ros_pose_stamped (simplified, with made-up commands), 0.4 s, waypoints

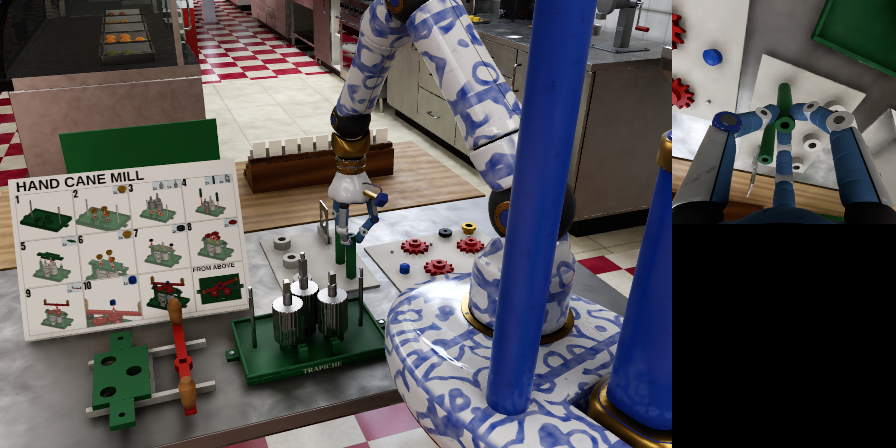R 493 -6 108, 0 0 -100, 43 90 0, 15, tips 0 -14 146, 14 7 146, -14 8 147. Base. Camera -417 630 689, 75 -49 -44, -55 -83 -1
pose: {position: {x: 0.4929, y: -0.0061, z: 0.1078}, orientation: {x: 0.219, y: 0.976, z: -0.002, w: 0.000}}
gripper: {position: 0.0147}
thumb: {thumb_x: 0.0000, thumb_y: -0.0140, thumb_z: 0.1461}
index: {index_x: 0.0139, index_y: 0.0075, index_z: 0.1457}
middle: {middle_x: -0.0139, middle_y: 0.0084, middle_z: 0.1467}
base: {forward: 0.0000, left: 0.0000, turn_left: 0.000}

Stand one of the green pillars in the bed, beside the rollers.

pose: {position: {x: 0.4815, y: 0.0246, z: 0.1652}, orientation: {x: 0.183, y: 0.983, z: -0.002, w: 0.001}}
gripper: {position: 0.0002}
thumb: {thumb_x: 0.0000, thumb_y: 0.0024, thumb_z: 0.1376}
index: {index_x: -0.0053, index_y: -0.0024, index_z: 0.1335}
middle: {middle_x: 0.0067, middle_y: -0.0040, middle_z: 0.1329}
base: {forward: 0.0001, left: 0.0001, turn_left: 0.000}
